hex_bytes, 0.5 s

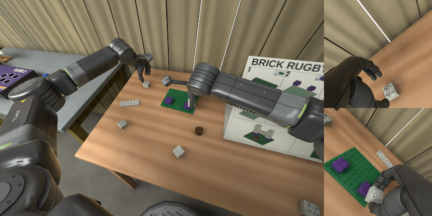R 95 431 395, 0 100 0, 18 0 98, 27, tips 15 26 124, 24 67 125, 7 68 125, -10 43 56, -22 42 51. L -124 440 598, 0 100 0, -32 0 -95, 49, tips 15 -15 124, 24 -78 125, 6 -79 125, -10 -40 66, -21 -39 60. Base. Camera 502, -6 76 65, 100 7 0

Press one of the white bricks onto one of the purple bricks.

8A19058C08047FDA24E0580E83E7F17F37E77FE7F87DC7F58008008008008008008008008008008008007CE800800800800800800800800800800800800800800800800800800
